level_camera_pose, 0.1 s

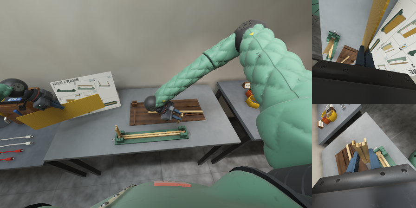R 149 614 410, 81 59 1, -19 27 -94, 27. L -567 561 439, 39 90 19, -43 0 90, 2. Head -9 50. Camera 809, 0 77 64, 100 0 0
R537654353581559501481527406027 L358640360539590519457500590002 E500500

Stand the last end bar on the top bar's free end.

R541654350582558503493516402000 L358640360539590519457500590000
